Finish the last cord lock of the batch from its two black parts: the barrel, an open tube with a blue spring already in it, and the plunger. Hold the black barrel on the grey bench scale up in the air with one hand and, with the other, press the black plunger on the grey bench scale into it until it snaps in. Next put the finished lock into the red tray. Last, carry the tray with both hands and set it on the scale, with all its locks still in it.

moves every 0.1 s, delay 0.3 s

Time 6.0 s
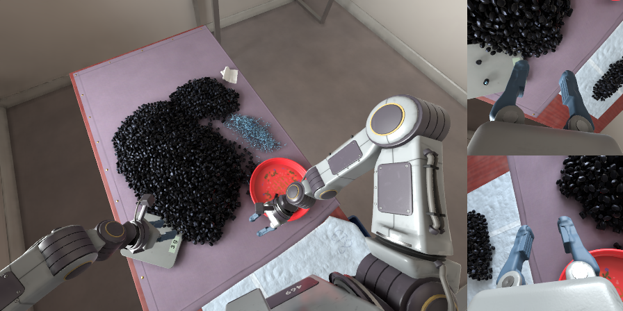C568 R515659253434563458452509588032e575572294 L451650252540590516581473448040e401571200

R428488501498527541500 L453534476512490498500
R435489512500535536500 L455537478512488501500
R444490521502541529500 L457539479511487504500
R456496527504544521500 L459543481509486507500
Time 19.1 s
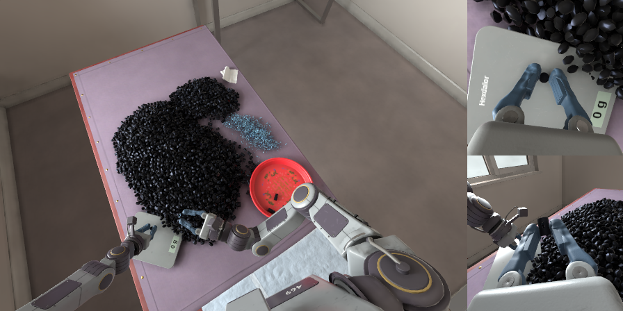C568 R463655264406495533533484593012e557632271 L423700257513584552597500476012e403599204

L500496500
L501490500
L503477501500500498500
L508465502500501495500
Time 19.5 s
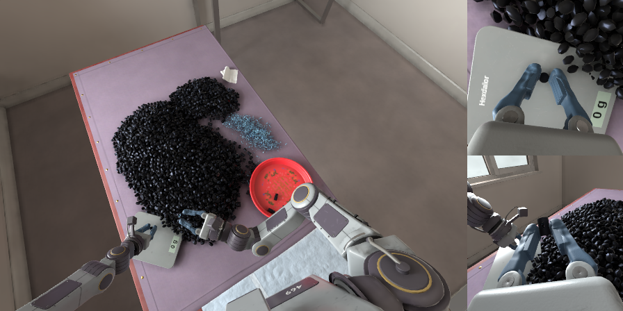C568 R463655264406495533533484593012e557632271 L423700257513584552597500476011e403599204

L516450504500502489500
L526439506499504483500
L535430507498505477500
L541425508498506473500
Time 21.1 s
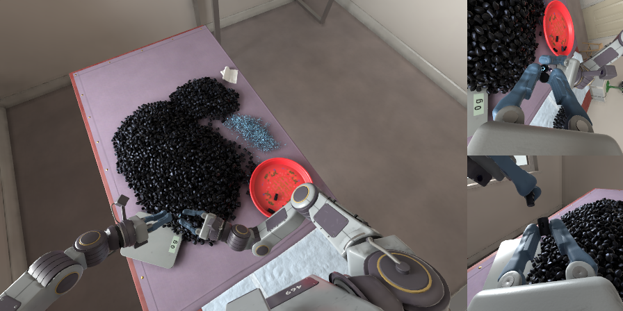C568 R463655264406495533533484593012e557633271 L457646263571556543570438465011e399580193

hold
L502502502
L505504503
L507506504
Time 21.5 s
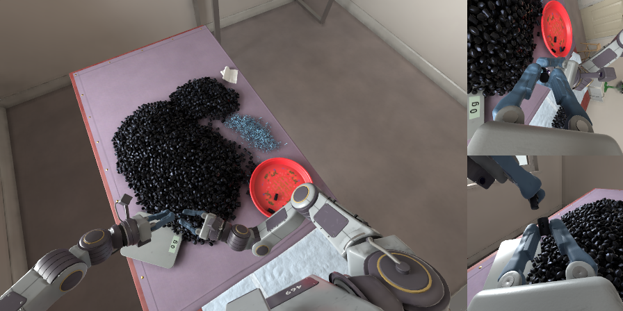C568 R463655264406495533533484593012e557633271 L457647264571555543570438465011e399580193

L508507504
L507506502
L506506500
L506506500
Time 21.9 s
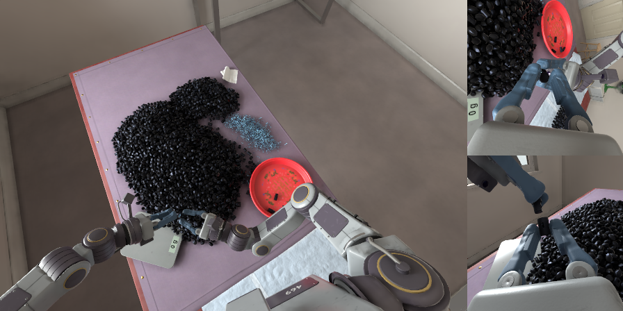C568 R463655264406495533533484593012e557633271 L459648265571556543570437465011e399580195

L505507499
L506507499
L506507499
L505507499
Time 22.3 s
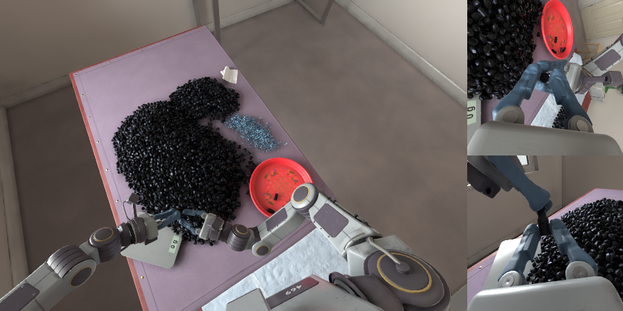C568 R463655264406495533533484593012e557633271 L461650265571556543570438465011e400581197

L505506499
hold
hold
hold
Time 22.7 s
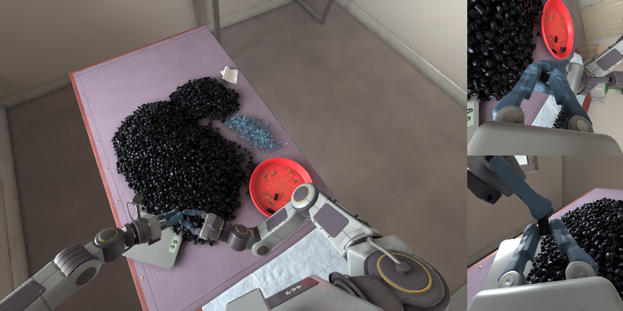C568 R463656264406496533533484593012e558633271 L462652265571555543570437465011e400583199

L500500500
L498497500
L496495501
L494494501
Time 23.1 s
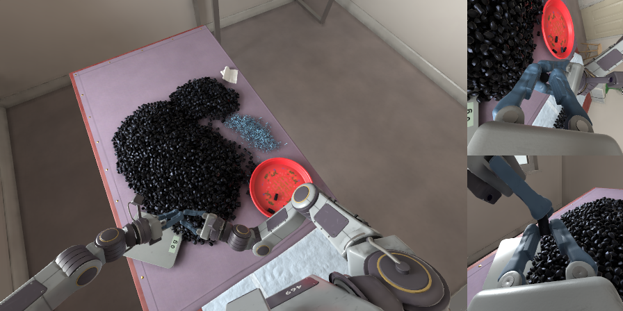C568 R464656264406496533533483593012e558633271 L463652265571555543570438465011e400583199

L496495501
hold
hold
hold
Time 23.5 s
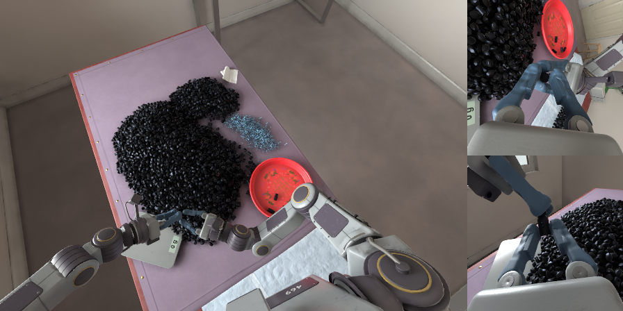C568 R463655264406495533533484593012e557633271 L461651265571556543570437465011e400582198

L499499500500500500515
hold
hold
hold
hold
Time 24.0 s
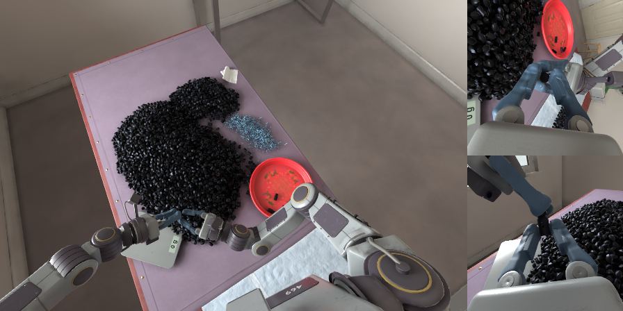C568 R463655264406495533533484593012e557633271 L461650265571556543570438465015e400582198

R502502500 L497497499
R507504501499499500500 L495494499
R519507504499499498500 L494490499500500501500
R534509509498499495500 L497487500501499503504
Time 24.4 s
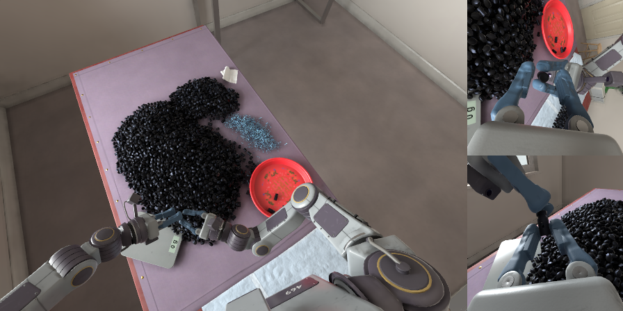C568 R463655264406495533533484593012e557633271 L461650265571556543570438465027e400582198

R551511516496500491500 L511490503502499505500
R565511522495500488500 L526494505503498508500
R575512526493501486500 L540500508504497510500
R580513529492501485500 L549504510505496511500
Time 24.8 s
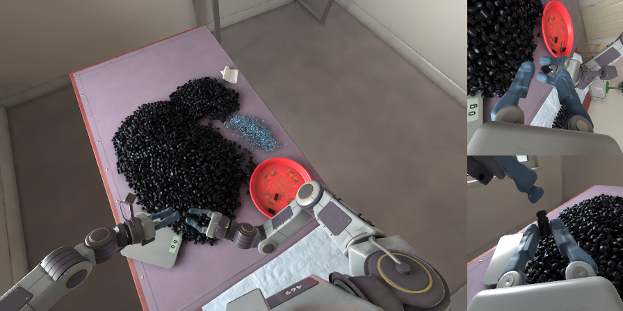C568 R469657265405499532532484593012e561632273 L459647265570557544571439465027e400580196

R581515529491503484500 L553508511505494511500
R580516529491504483500e567454505 L554511511505494510500
R580519528490506482500 L554514511505492509500
R579522528489507482500 L554518510505492507500
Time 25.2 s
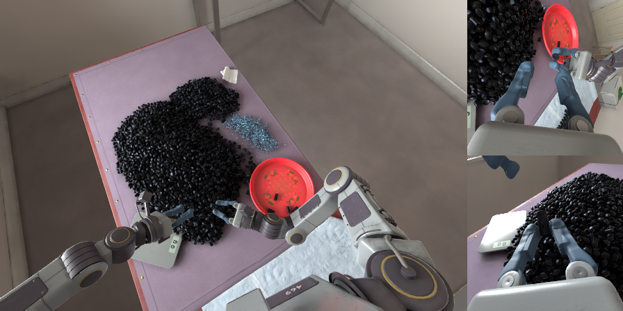C568 R495662274407517533530486594012e584619281 L473648268561562549579449465031e402579206

R579526527487509482500 L552520509505490506500
R578529527486511481500 L551523509504489505500
R576533526485513481500 L549527509503487503500
R574537525485515480500 L548531509501485502500
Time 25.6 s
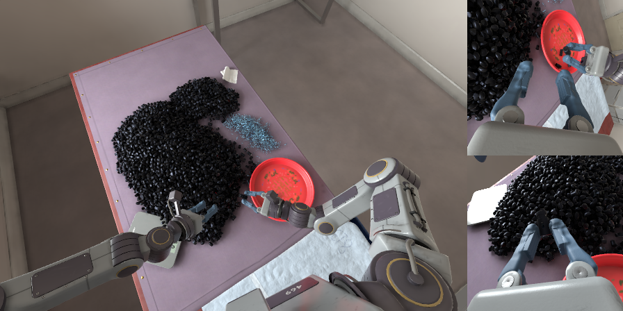C568 R519668283414538535534490593012e602606280 L489653271551565557586458470031e411585224

R572542524484518480500 L546535509499483501500
R570546523483521480500 L543537508497482501500
R567552522483523481500 L540541507494481500500
R561554520483525482500 L537544506491480500500
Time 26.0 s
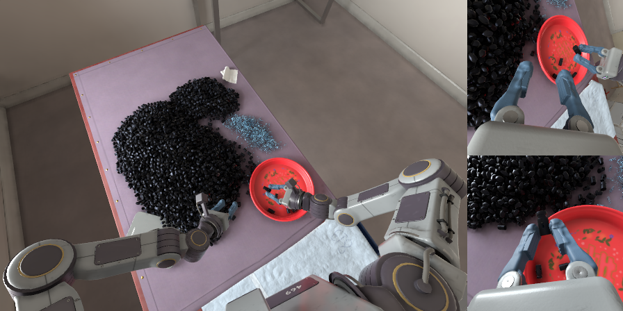C568 R539678290427557539544496590012e610598276 L502660274542565564590461480031e421593235

R548551516486522484500 L534546505488479500500
R535544512490518488500 L530548504486479500500
R521534507494511492500 L527549503484480500500
R510525503 L523549501483481500500
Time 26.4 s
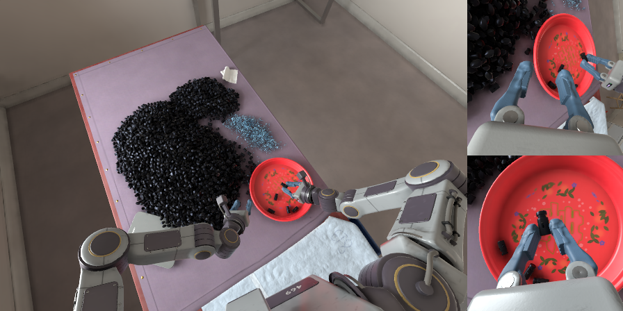C568 R561695297452578541566501575012e611598276 L516675277527570566592461504031e441613240

R504517501 L518542499484485500500
R501511500499501499516 L512533498487488500500
L507520498
R499503500 L503511499495496500500
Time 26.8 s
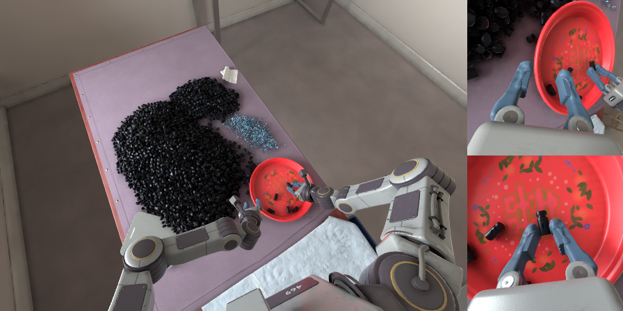C568 R566704299461583541573500568012e607602278 L524689278514580558589464528031e456626234

hold
hold
hold
hold
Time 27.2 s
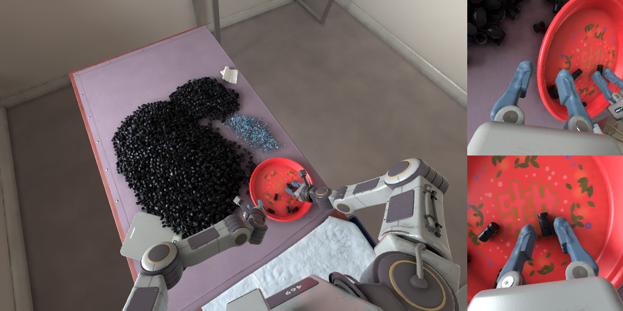C568 R566706299462583541573501568028e606603278 L526694278511584553587466536031e461629232

hold
R501496498
R503491497
R508482495499501501500
R513475495498502502500
R523474499495506504500e531476477
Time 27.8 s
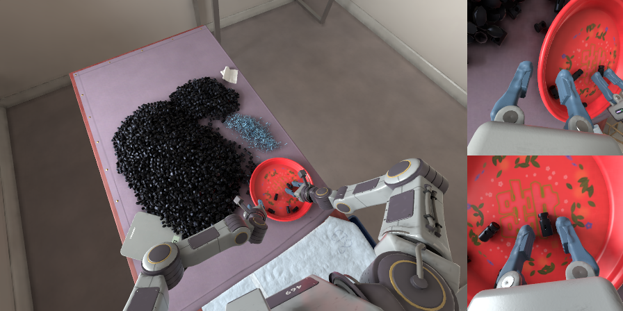C568 R566705298462583541573500568028e607602278 L526694278511585552587466537031e461629232

R533476505491510507503e532475473
R543481513486515510503e530479470
R549485518483518513503e523483475
R551490520482519513500e515490482
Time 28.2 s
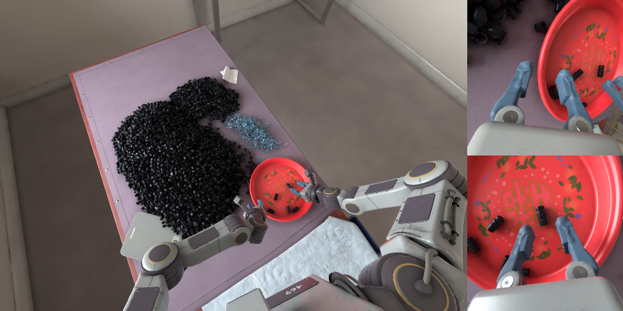C568 R572698298461583539576505564028e615595273 L526694278511585552587466537031e461629232

R547494520483518512500
R536498515487514509500
R523501510491509506500
R512502505
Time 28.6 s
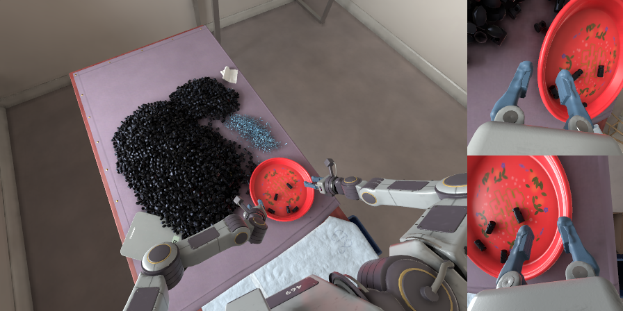C568 R587694303457584532585526546031e621591266 L526694278511585552587466537031e461629232

hold
hold
hold
hold
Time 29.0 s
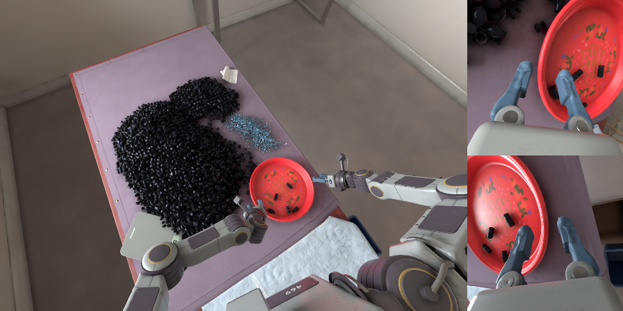C568 R593694306454584528586534537031e621591267 L526694278511585552587466537031e461629232

R497505502 L500504502
R492510504 L499510506
R487517507 L498517511500500499500
R482521509500500500490 L497523515500500499491
R481523508 L498523516
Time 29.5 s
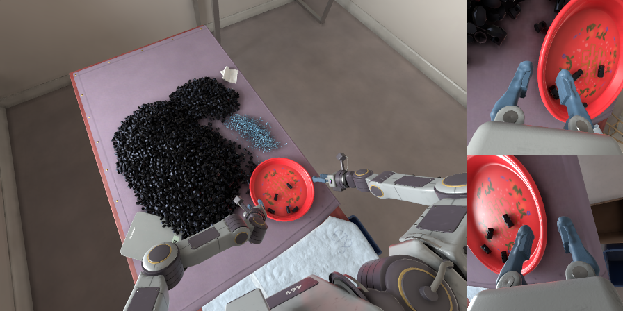C568 R593695306454584528586534537031e620591267 L526695278511585552587466537031e461629232

R482522507 L500521514
R486517505 L501515511
R490512503 L502511507
hold
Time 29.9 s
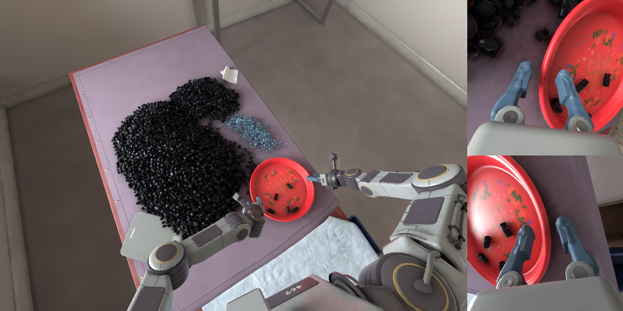C568 R587702309454584528586534537022e613598274 L525702283511585552586466537023e466629233

R498503501 L501503502
hold
R500501500500500500479 L500500501501500500479
L500500500
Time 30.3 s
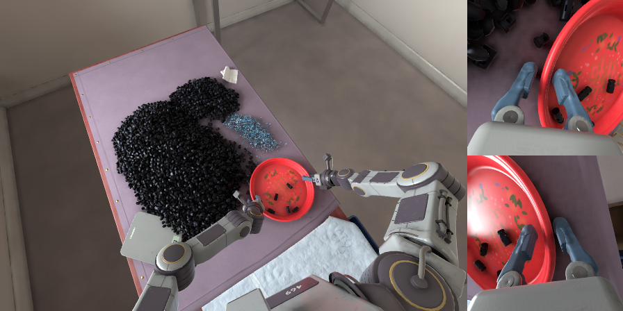C568 R585705310454584528586534537021e611600275 L526705285511585552586465537022e469629232

L500500500
R500500500 L500500500500500500500
hold
hold
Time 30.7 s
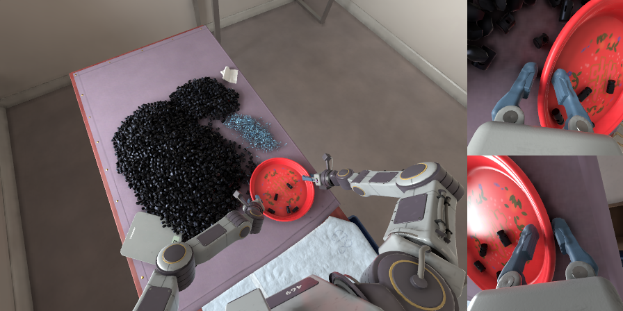C568 R584705310454584528586534537011e611601275 L526705285512584553586465537013e469629232

hold
hold
hold
hold
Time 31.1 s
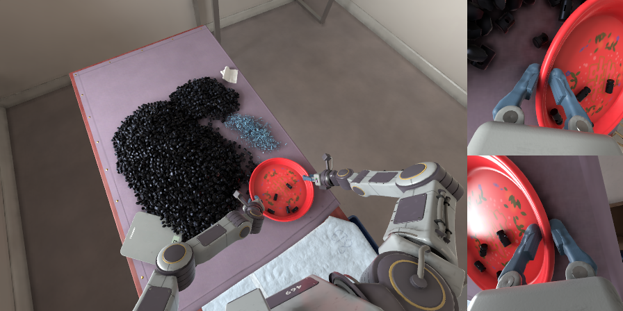C568 R584705310454584528586535536009e611601275 L526705285512584553586465537010e469629232

R501498500 L499498500
R501494500 L499495499
R499486500 L497486499
R496476499 L494477498
R491464497 L489464496e472493507
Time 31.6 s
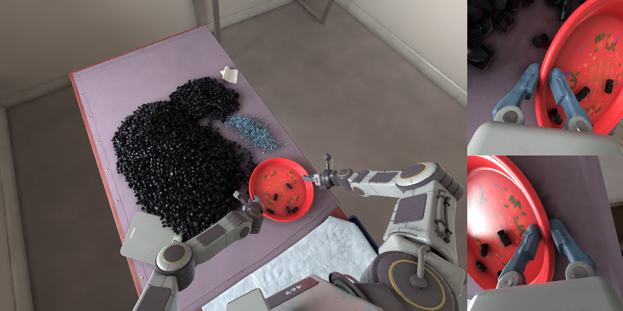C568 R584705310454584528586535536009e611600275 L526705285512584553586464537009e469629232

R487454495501500498500 L484454494
R482446492 L480446492
R478443490 L476443491
R471446488 L469446489499501502500
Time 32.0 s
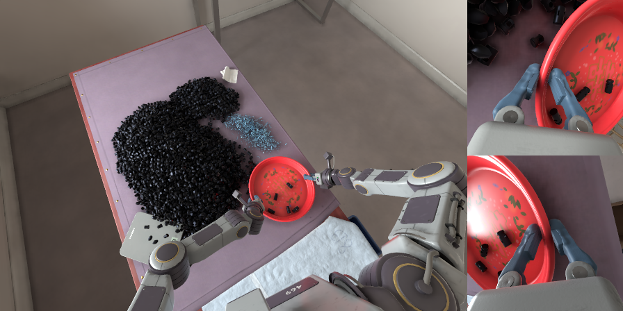C568 R583697309454584528586535536009e616592272 L525697284512584553586464537009e462628234

R464452485 L462453487e471511481
R454464480500500501500 L451466484500502501500e465510476
R446476476 L443477481500502501500e458507473
R440486472500501500500 L436487478500503501500
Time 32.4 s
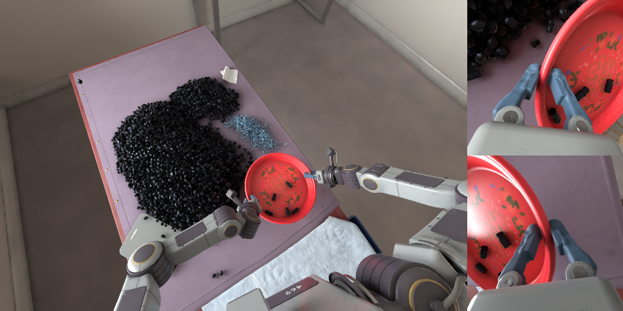C568 R576681306456585529587534535009e626588258 L518680280512584552586464537009e451629230

R436492470 L432493476500502502500
R434495468500501499500e467497551 L430497475500502502500
R433497467500501499500e456501558 L429499473500502502500
R432498465500502499500 L428499472499502502500
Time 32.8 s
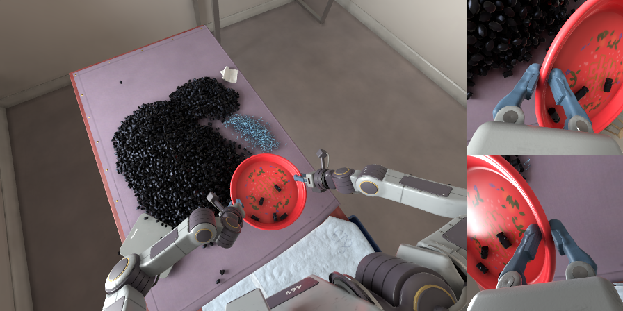C568 R562673300455584530587535534009e626587259 L503672275514584552586464535009e441631224

R431497465500502500500 L427498472499502502500
R431497465500502500500 L426498472500502502500
R432497466 L428498473500502502500
R440497469500501499500 L436498476
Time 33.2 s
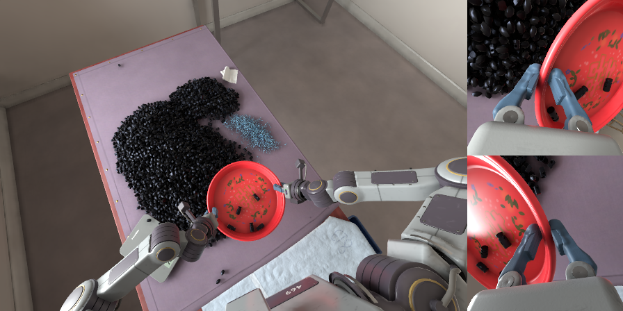C568 R539672289456584531588534532009e609588280 L480671266516584552588464532009e417623206

R450498474500501499500e421510525 L446497480500501502500
R457498477e443528509 L455498483500501502500
R461498479e470560490 L460498485
R461498480500500499500e485589470 L460499484500501502500
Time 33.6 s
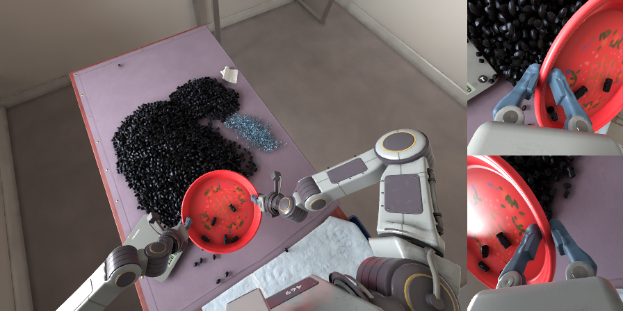C568 R519671279456584532589535529009e584591293 L459671258517584551589464529009e405611189

R461497481500501499500e485603452 L460498484
R466498485e480592446 L464499486
R473499489501503499500e476571449 L471499489
R482501493e479546462 L481499493500500501500
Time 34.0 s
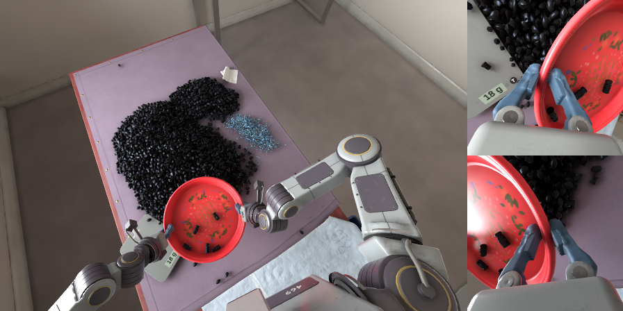C568 R506671272457584532589535529009e576613288 L446670253517584551589465528009e402602179

R491502496501502499500e487524477 L489500496500500501500
Re493512489
hold
L499500500
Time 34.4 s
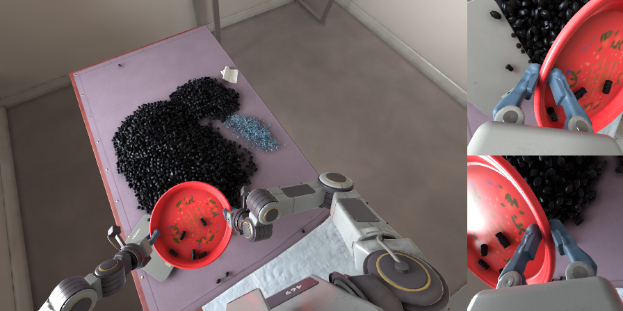C568 R498670269457584532589535528009e571628277 L438670250518584551590465527009e402597175

hold
hold
R501502501500500499500
hold
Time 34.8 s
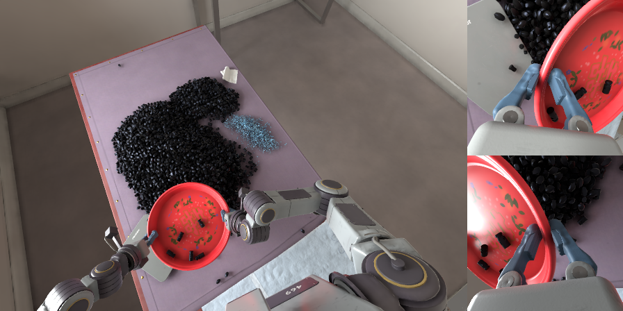C568 R497670268457584533590535528009e570631274 L437670250518584551590465527009e402596174

B499503498
B495512491
B490525481
B485538471
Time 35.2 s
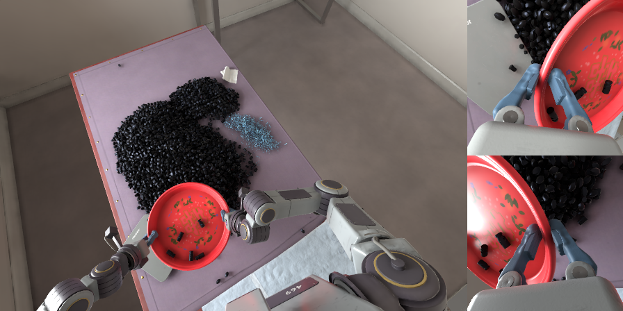C568 R497670268457584533590535527009e570631274 L437670250518584551590465527009e401597174

B482548463
B479555458
B478560454
B478561453
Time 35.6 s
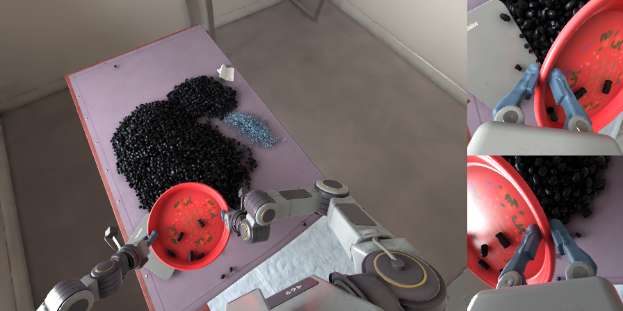C568 R491676263458584534590535525009e563637263 L430675246520584550590465524009e390602171

B478559454
R500501502 B480554458
B483545465
B487535473
